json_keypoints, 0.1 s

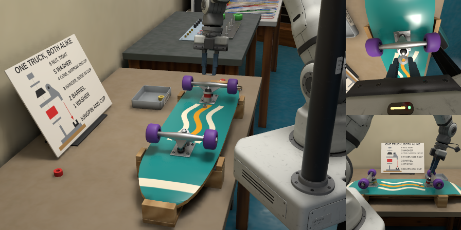R 568 49 998, -19 17 -97, -64 -77 -1, 24. Base. Camera -651 718 1489, 83 -36 -43, -41 -91 -3
{"arm": {"points": [590.2, 28.6, 1113.5, 581.7, 66.2, 997.8, 553.6, 32.7, 997.3]}, "base": [0.0, 0.0, 0.000]}

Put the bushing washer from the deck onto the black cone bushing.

{"arm": {"points": [587.4, 30.6, 1098.3, 577.0, 66.1, 982.6, 552.6, 36.9, 982.1]}, "base": [-0.1, 0.0, 0.000]}
